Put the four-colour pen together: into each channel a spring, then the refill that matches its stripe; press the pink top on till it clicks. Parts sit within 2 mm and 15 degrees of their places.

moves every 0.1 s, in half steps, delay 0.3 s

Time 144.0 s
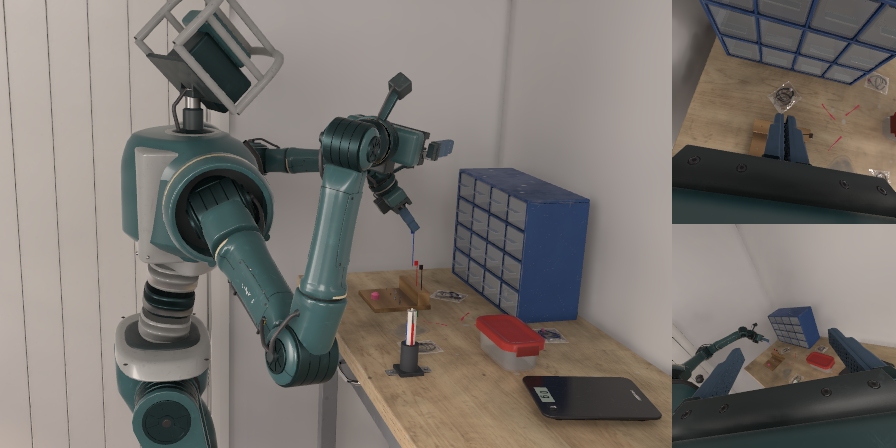C514 R532544558544507589588516455110e492614510 L553621739560578517526501403003e450587753

L491490389
L491500387
L491500387e556498471
L489500386e560494466
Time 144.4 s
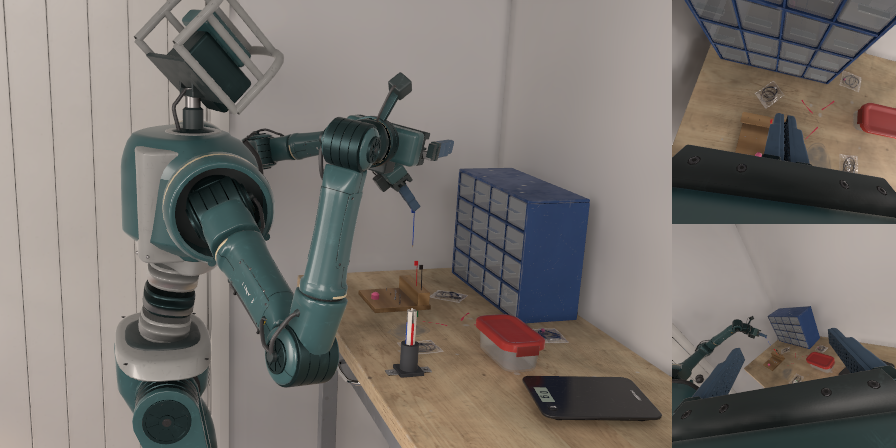C514 R532544558544507589588516455110e492614510 L551610721559579516525500403003e458585750

L489500386
L490500384499502502500
L491500387
L490500384
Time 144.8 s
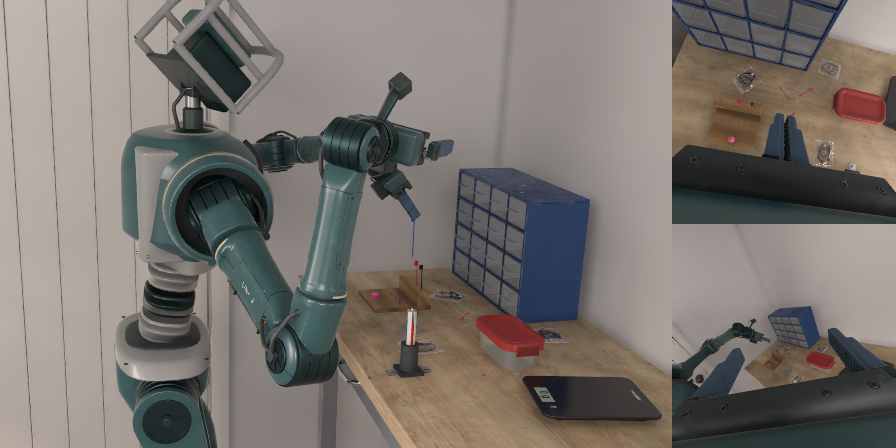C514 R532544558544507589588516455110e492614511 L549610698559579516525500403003e470584743

L489500386
L489500386
L491500387500502500500e560484420
L491500387e555464414
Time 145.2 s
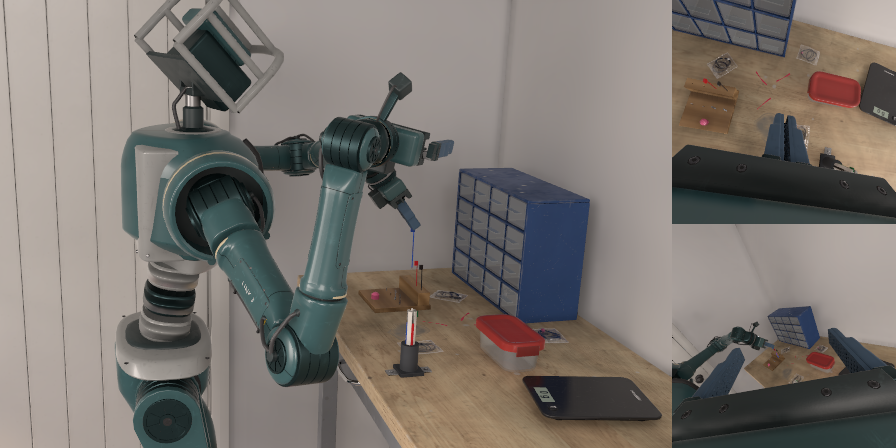C514 R532544558544507589588516455110e492614511 L546610674558580515525500403003e485584729

L489500386e550460410
L489498388e540456406
L489504396499502502500e532468408
L492506419e521484427
